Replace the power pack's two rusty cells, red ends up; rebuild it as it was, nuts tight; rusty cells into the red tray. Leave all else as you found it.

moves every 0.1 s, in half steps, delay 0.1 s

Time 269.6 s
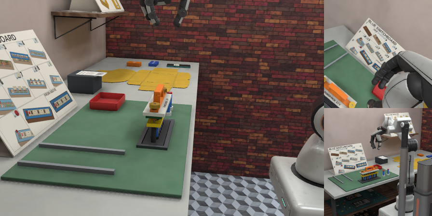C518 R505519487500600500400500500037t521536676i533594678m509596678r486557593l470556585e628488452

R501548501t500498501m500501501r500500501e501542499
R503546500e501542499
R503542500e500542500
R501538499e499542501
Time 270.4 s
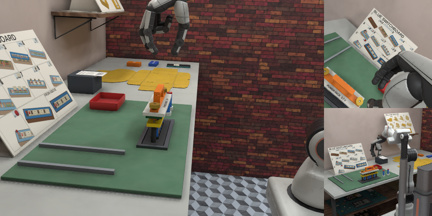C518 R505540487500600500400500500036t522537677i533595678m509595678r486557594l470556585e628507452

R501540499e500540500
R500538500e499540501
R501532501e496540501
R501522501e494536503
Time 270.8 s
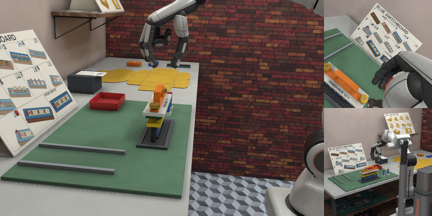C518 R505549487500600500400500500036t522537677i533595678m509595678r486557594l470556585e628516452

hold
hold
hold
hold
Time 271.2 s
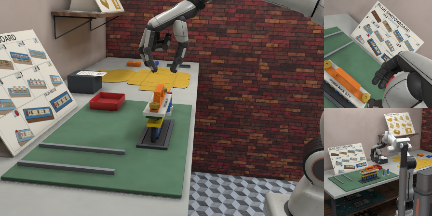C518 R505550487500600500400500500036t522537677i533595678m509595678r486557594l470556585e628518453

hold
R500502500500514500500
R500506500500530500500
R501506499500536500500
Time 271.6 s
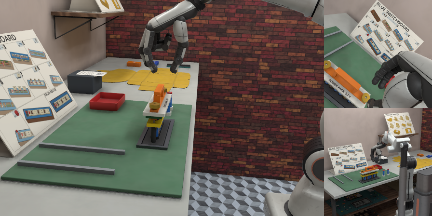C518 R505550487500600500400500507036t522537677i533595678m509595678r486557594l470556585e630518452

R503506500500536500500
R501506501501536499500
R500506500501534499500
R500506500500534500500
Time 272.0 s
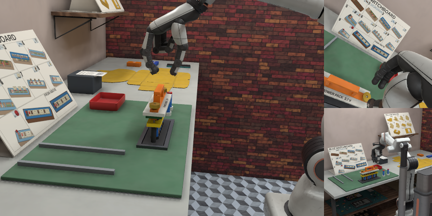C518 R505552487501600500406501534036t522537677i533595678m509595678r486557594l470556585e632518452

R500504500500536500500
R500504500501536499500
R500504500501536499500
R500504500500536500500
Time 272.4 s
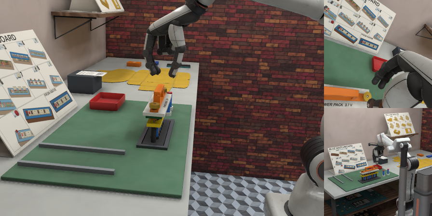C518 R505553487500600500421500562036t522537677i533595678m509595678r486557594l470556585e632518453

R500504500500534500500
R500506500501534499500
R500506500500534497500
R500508500500534497500
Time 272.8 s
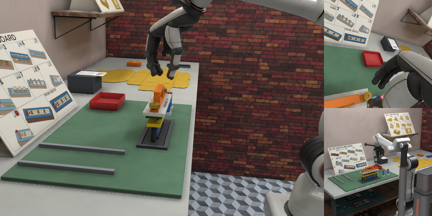C518 R505554487500600500438500578036t522537677i533595678m509595678r486557594l470556585e628518455

R501508501500534497500
R500504500501520499500
hold
R503500500499500499500
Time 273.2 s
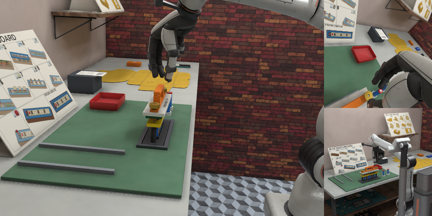C518 R505555487500600501454499589036t522537677i533595678m509595678r486557594l470556585e625518455

hold
R500502500t500503500i500498500m500497500
R500514500t500506499m500497499r500500499
R501528499t500502500m500498500r501500500
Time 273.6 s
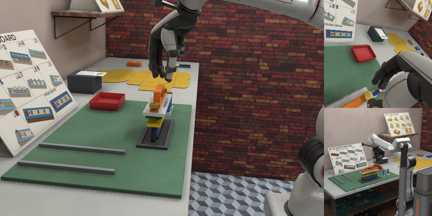C518 R505555487500600500454500589033t522539677i533594678m509594678r486557594l470556585e624518455

R501536499i500499500r500500501
R500538500r500500501
R501530501r499500500
R501520501
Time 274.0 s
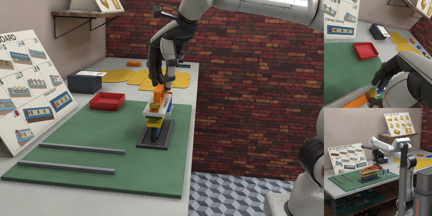C518 R505564487501600500454500589031t522540677i533593678m509593678r486557594l470556585e626518455

R501508501
hold
hold
hold
hold
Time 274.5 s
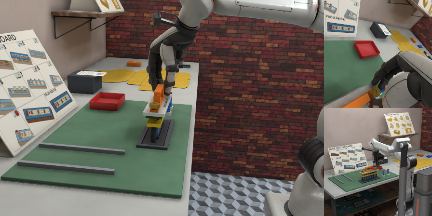C518 R505565487501600500454500589031t522540677i533593678m509593678r486557594l470556585e626518455

hold
R501498501
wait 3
R500498500500498500500t500505500i500496500m500494500
R500498500499496501500
R500498500499494501500t500505500i500495500m500494500
R503498500500488500500t500504500i500495500m500499500
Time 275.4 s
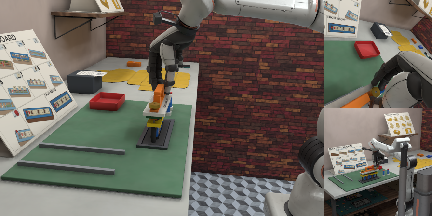C518 R505565487500600499452501588023t522544677i533589678m509588678r486557594l470556585e627518455

R503500500500462500500t500507498i500498499m500496498r500500499
R501500501500436500500t501519494i499493497m499490495r500500496l500500497
R501498501500430500500t502528490i498489496m499485494l501500496
R501498501500434503500t501525491m499487494r500500496
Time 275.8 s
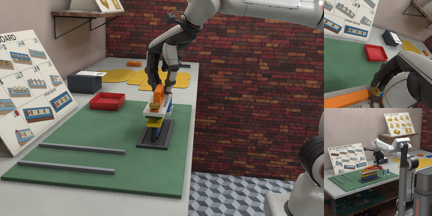C518 R505565487502600500421502562017t523547676i533586677m509587678r486557591l470556582e633518453

R501498501500436503500t500525491m499486494r500500496l501501496
R501496501500438503500r500500496
R501496501499438501500t500524492m500487495r500501496l501501497
R500496503499440501500t500523492r500501496l500501497
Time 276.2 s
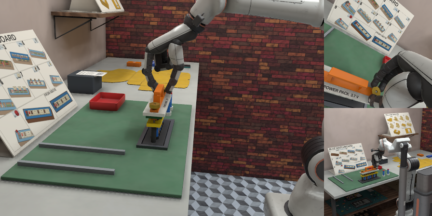C518 R505565487502600501403502524017t523548676i533586677m508586678r486557587l470557578e633519451

R500496503497440503500t499523492r500501496l500501497
R501498501499438501500t499522492i499491497m500488495r500501496l500501497
R501498501499434501500t499521493r500501497l500501497
R500496500497446500500t499520493i499492497r500502498
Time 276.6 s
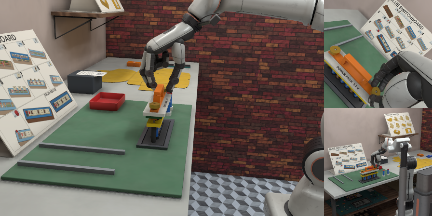C518 R505565487501600501403501478017t523548676i534586677m509587678r486558582l469558574e625518453

R500496500497472500500t499519494i498493498r499502498l500501498
Rm499489496
Rt499517495i499494499m499490496r499502499
R500498500t499513496i499496499m500492497r500502499
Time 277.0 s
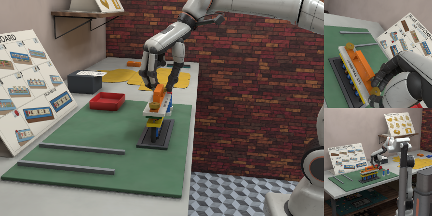C518 R505565487500600500408501460017t522547676i533586677m509587678r486560580l469559572e622518455

R500498500499502499500t499507498i500498499m500495498r500501500
R500498500500506500500t500501500i500500499m500499500r500499500
R501498499500520500500t500499500i500501500m500501500
R503498500500542500500i500502500m500502500
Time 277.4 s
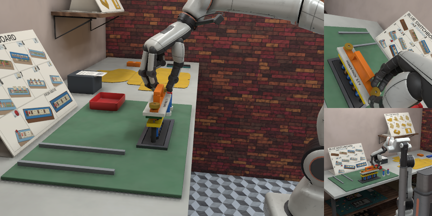C518 R505565487501600500404501471021t522545677i533586677m509588679r486560580l469559572e623518454

R501498501500558500500t500499499i500503500m500502499
R501498499500562500500t500498500i500503500m500502500
R501500499501562501500m500502500
R500500500503562500500t500498500m500503500r500499502l500499502
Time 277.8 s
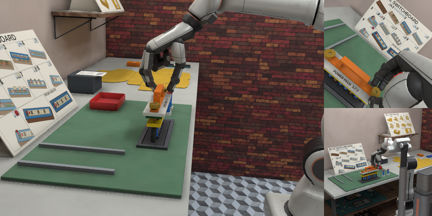C518 R505565487501600499401501511025t522543676i533589677m509591678r486560580l469559572e632518451

R500498500503562500500i500501501m500501500r500499505l501496504
R500498500503562500500t500499500r500499505l501497507
R501498501503562500500i500501500r500498509l501499504
R500500500501566499500i500501500r500499507l501500503
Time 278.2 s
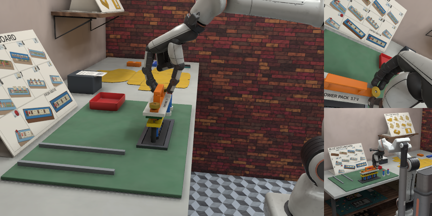C518 R505565487500600499421501561028t521542676i533591678m509592678r486557588l469556578e635519453

R500500500501574499500r500499506l501500502
R500500500501576499500r500500503l500500502
R499500501501548499500r500500503l500500502
R499500501501518499500l500500502
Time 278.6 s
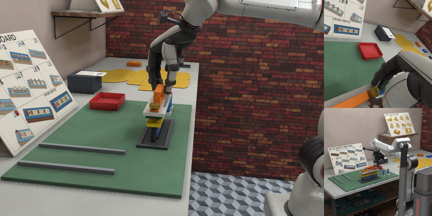C518 R505565487499600499453500588028t521542676i533591678m509592678r486557593l469556581e627518455

Rl501500502
Rl501500503
hold
hold
R500500500501498499500t500505500i500495500m500494499
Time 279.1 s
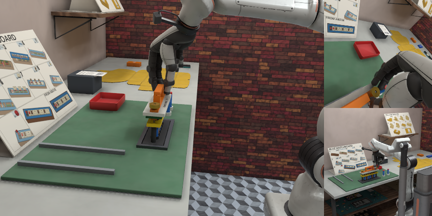C518 R505565487500600499454500589028t521542676i533591678m509592678r486557594l470556584e627518455

R500500500501496499500
R500500500499494499500i500495500m500495500
R501498501500488500500t501505498i500498499m500498499r500500499
R503498500500462500500t502518494i499492497m499492496r500500496l500500497
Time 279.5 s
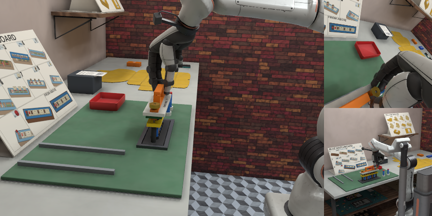C518 R504565487501600500451501587021t521544677i534587678m509587678r486557594l470556584e627518455

R503500500500434500500t503529489i498487495m499488494l501500496
R501498501499430501500t502529490i498486495m499487494r500500496
R501496501500434503500t502530489i497485495m500487494r500500496l501501496
R501496501500436503500t500530489i497484495m500486494r500500496
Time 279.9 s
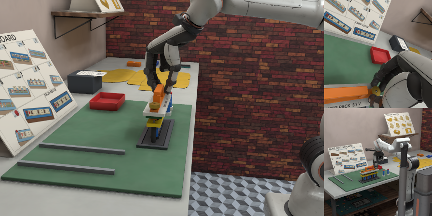C518 R505565487502600500418502557016t524548675i534586677m508585677r486557589l470556580e634519453

R501498501500438503500t500529489r500501496l500501497
R501496501497440503500t499527490i497485495m500487495r500501496l500501497
R500496500497440503500t499525491i497487495m500489495r500501496l500501497
R500498500499440501500t498523492i497488496m500490496r499501496l500501497
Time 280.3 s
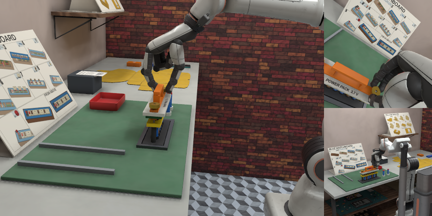C518 R505565487502600500401501512016t524548676i534586678m508585677r486557584l470558576e632518451

R500498500500438500500t498521493i498489496l500501497
R500498500500436500500t498520493m500491496r499502498
R500498500499448501500t498519493i498490496m500492496l500501499
R501498499497472500500t497519494m500494497r500502499
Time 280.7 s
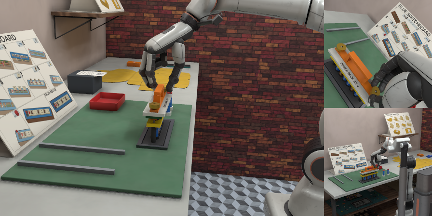C518 R505565488500600502407500463017t524547676i533588678m508584677r486559580l469559573e623518454

Ri499487496r500502499
Rt497523492i499485495m500493497
Rt497524492i499484495
R501498496499502499500t498513496i499491497m500496498
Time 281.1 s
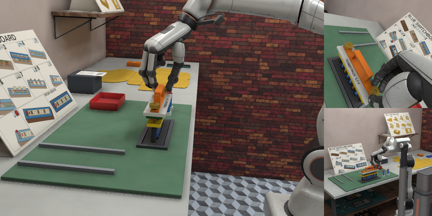C518 R505565488500600501408500460017t524547676i533589678m509584677r486561580l469560572e622518455

R501498496499504499500t500501500i500499500m500499500r500499500
R501498496500518497500t500499500i500501500m500501500
R501498496500542497500t500499500i500502500m500501500
R503498497500558500500t501499499i500503500m500502499
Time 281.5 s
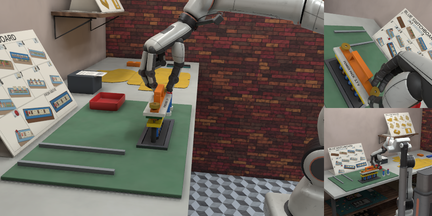C518 R505565487501600500403501476022t522544676i533589678m509586677r486560580l469560572e626518453

R503500497500562500500t501499499i500503500m500502499
R501500499501562501500i500501500
R500500500501562501500t500499500
R501498501503562500500
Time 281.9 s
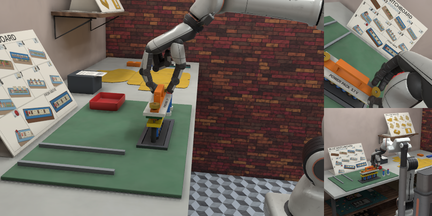C518 R505565487501600499403501522025t523543676i533592678m509589677r486560580l469560572e634519451

R501500501501564499500
R500498500503564500500
R500498500503568500500
R500498500501576499500
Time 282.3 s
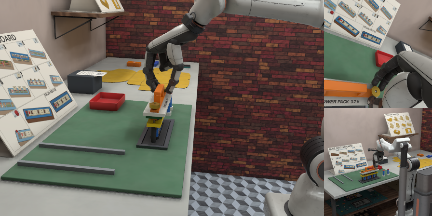C518 R505565487501600499425501566025t523543676i533591678m509588676r486560580l469560572e634518453

R499500501501576499500
R497500500503550500500
hold
Rl499500500
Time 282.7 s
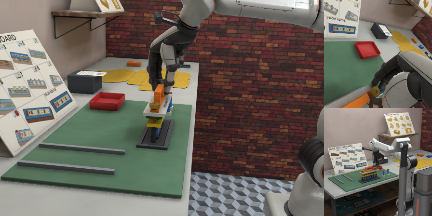C518 R505565487500600500454500589025t523543676i533591678m509588676r486560580l469560572e627518455

hold
Rt498500501i501497500m500500502r500497514l501496512
Rt498502501i501495500m500498502l502496512
R501498501500496497500t498503501m500498501
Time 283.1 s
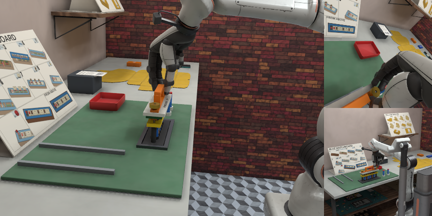C518 R505565487500600500453500588022t522544677i534588678m509588678r486557593l469556583e627518455

R501500501500494497500t499502499i500499499m500499499
R500500500500488500500t500508497i499497498m500496497r500501498l501500498
R501498501501462501500t500505498i499498499m500498498r500500496l501501496
R501498501500436500500t500506499i499497500m500497499r500500496
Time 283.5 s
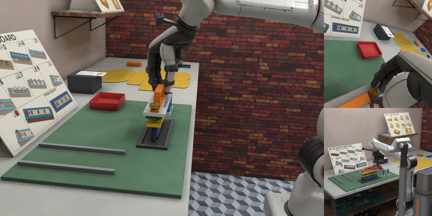C518 R505565487502600500435501576019t522546676i533587677m509587677r486557591l470556581e629518455

R503498500499430501500t501513497i499495499m500494498r500500496l501501496
R503498500500434503500t501521493i499490497m500490496r500500496l501501497
R501498501500436503500t502522492i499490496m499489495r500501496l501501497
R501498501499438501500t501522493i498489497m499488496r500501496l500501497
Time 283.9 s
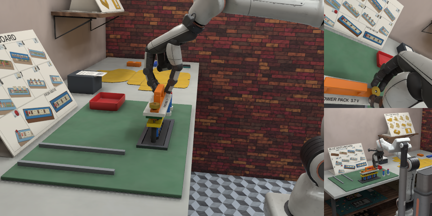C518 R505565487502600501409502541016t522548675i534586677m509586677r486557586l470557578e634519452

R501496501497438503500t501520494i498490497m500489496r500501496l500501497
R500496500499440504500t501519494r499501496l500501497
R500498500499440501500t501517494i499491497m500491496r499501497l500501497
R500498500499438501500t501515496i499493498m500493498r499501497
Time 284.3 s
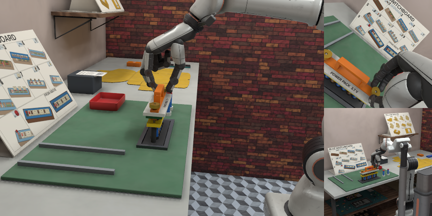C518 R505565487501600501401501489017t522547676i534585677m509586677r486559581l469559573e630518452

R500498500499434501500t501513496i499494498m500494498r500502498
R500498500499448499500t500511497i499495499l500500499
R500498500499474499500t500510497i499496499m500495498r500502499
Rt500509498i499497499
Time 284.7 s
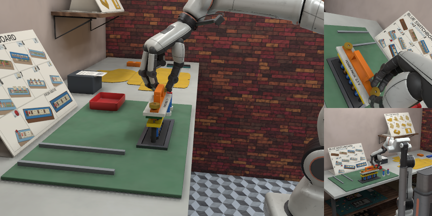C518 R505565487500600501408501460017t522546676i534585678m509586678r486560580l469559572e622518455

Rt500506498i499498499m500497499
Rt500504499i500499499m500498499
R501498499499502499500t500503500i500499500m500499500
R501498499500506500500t500501500i500499500m500499500
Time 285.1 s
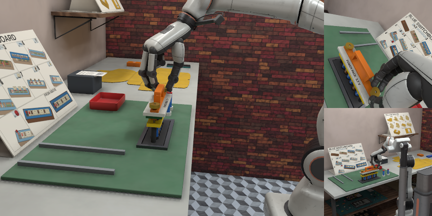C518 R505565487501600501408501460019t521545676i534586677m509586678r486561579l469559572e622518455

R503500500500520500500t500500499i500501500m500501500
R503500500500542500500t500499500i500502500
R500498500500558500500t501498500i500503500m500502500
R500498500501564501500t500497500i500503500m500503499
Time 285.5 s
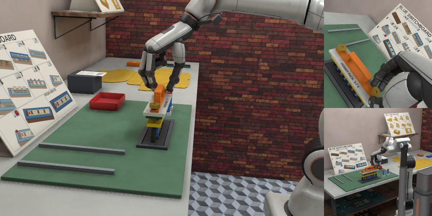C518 R505565487501600500401501488023t521543676i534588678m509588678r486561579l469559572e628518452

R503498500501562501500
R501498499501562501500t500499500m500502500
R500500500503562500500i500501500m500502500r500498506l501498505
R500500500503562500500i500501500r500498505
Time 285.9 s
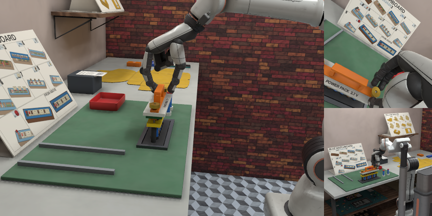C518 R505565487501600499406501534027t521541676i534590678m509591678r486560581l469559573e635519451

R500498500503564500500i500501500m500501500r500497509l501497508
R500498500501566499500l500499505
R499498501501576499500r500499506l500500504
R499498501501576499500i500501500l501500502
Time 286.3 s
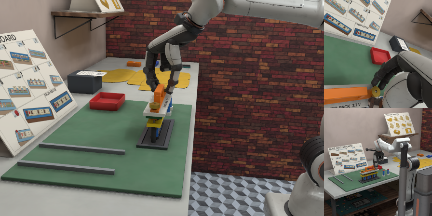C518 R505565487501600499436501577028t521541676i534591678m509592678r486557590l469556581e631518454

R499498501501548499500r500500503l501500502
R499500501501516499500r500500502l501500502
R501500501r500500502l500500502
R501500501501500499500
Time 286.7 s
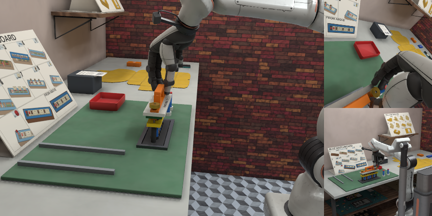C518 R504565487500600500454500589029t521541676i534592678m509592678r486557593l470556584e626518455

hold
hold
R501498499500498500500t500502500i500499500m500498500
R501498499500496500500t500504500i500497500m500496500
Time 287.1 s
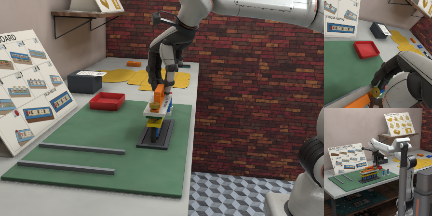C518 R504565487501600500453500588027t521542676i534591678m509591678r486557594l469556584e626518455

R501498499500494500500t500504500m500496500
R501498501500488500500t500504500i500496500m500496500
R501500501500462500500t500503499i500499500m500498499
R501500501500436500500t501512496i499496498m500495497r500501496l501500497
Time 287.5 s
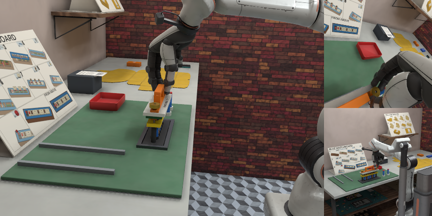C518 R504565487501600500441501581021t522545677i534587678m509588678r486557594l469556584e629518455

R503498500499430501500t502521493i498492497m499491496r500500496l501501496
R501498501499434501500t501524492i498491497m499489496r500500496
R501498501500436503500t501527491i498489497m499487495r500500496l501501496
R501496501500438503500r500500496
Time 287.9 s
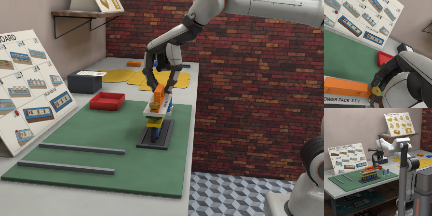C518 R505565487502600501409502540017t523548676i533586677m508587677r486557589l470557580e634519452

R501496501497440503500t501526491m500487495r500501496l500501497
R500498503497440503500t500523492i499490497r500501496l500501497
R500498503499438501500t500520493i499492497m500489495r499501496l500501497
R499498501499436501500t499518494i499493498m500490496r499501496l500501497
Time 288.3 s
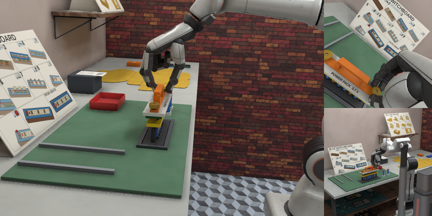C518 R505565487501600501401501489017t523548676i533586677m509587677r486558583l469558575e630518452

R500498500499436501500t499516495i499494498r499501497l500501497
R500498500499448501500t499515495m500491496r500502497
R500498500497474500500i499495499m499491497
Rt499514496m499492497r500502499
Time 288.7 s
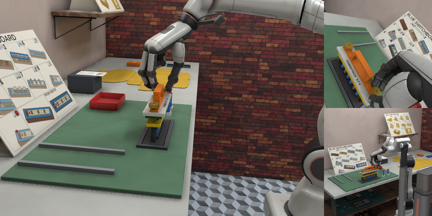C518 R505565487500600501408501460018t522548676i533586677m509587677r486560580l469559573e622518455

hold
Rt498512496i500496498m500493497
R500498500500502500500t499506498i500498499m500496498
R500498500500506500500t500501500i500500501m500499500r500499500
